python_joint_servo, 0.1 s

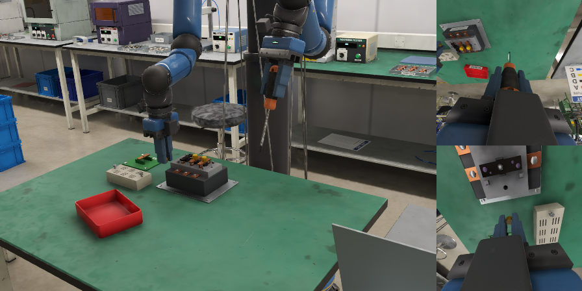R joints -3 14 79 0 -92 -65, 523 -192 55, 0 1 -100, 93 -38 0, 13. L joints -6 23 103 9 -105 150, 603 126 272, 32 -19 -93, 63 77 6, 31. Torso joints 830. Base. Camera 1668 281 560, -90 -25 -36, -25 97 -5
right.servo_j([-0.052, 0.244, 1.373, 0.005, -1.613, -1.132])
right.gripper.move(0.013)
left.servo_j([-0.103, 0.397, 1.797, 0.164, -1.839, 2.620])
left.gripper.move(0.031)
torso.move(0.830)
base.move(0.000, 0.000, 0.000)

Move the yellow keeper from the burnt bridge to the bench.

right.servo_j([-0.033, 0.234, 1.291, 0.001, -1.520, -1.152])
right.gripper.move(0.000)
left.servo_j([-0.102, 0.397, 1.798, 0.164, -1.839, 2.620])
left.gripper.move(0.000)
